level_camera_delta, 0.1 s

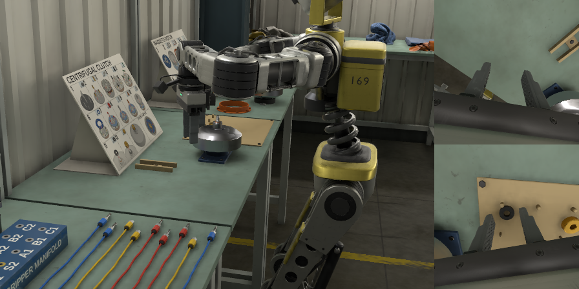R -39 530 1824, 0 100 0, -8 0 100, 40. L -56 424 1378, 0 100 0, -30 0 96, 50. Base. Camera 560, 1 31 95, 100 -3 0

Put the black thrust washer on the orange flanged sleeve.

R500502500 L500500500500500500500 B500500500
